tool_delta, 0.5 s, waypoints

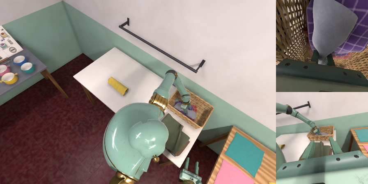R 401 944 59, 41 21 89, 91 -1 -42, 48. L 551 1233 535, 29 92 -28, 64 4 77, 18. Base. Camera 1288, 5 86 51, 100 -6 0

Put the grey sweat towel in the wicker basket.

R500500500 L501496505501500500511 B500500500
